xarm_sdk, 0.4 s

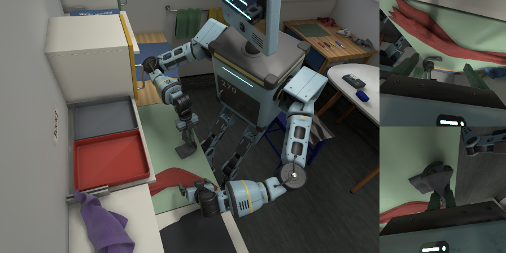R 325 -67 73, -2 39 -92, -94 30 15, 12. L 502 134 79, -36 -66 -67, 88 -48 0, 110. Base. Camera 910 406 1012, -51 -42 -75, -72 69 10
right.set_servo_cartesian([324.7, -67.2, 73.5, 170.9, 20.9, -110.7])
right.set_gripper_position(91)
left.set_servo_cartesian([501.6, 134.4, 78.9, 179.9, 48.3, 61.4])
left.set_gripper_position(850)
base.move(0.0, 0.0, 0.0)

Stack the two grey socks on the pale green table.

right.set_servo_cartesian([327.1, -67.9, 72.4, 156.7, 21.1, -116.6])
right.set_gripper_position(46)
left.set_servo_cartesian([501.6, 134.4, 78.8, 179.9, 48.3, 61.5])
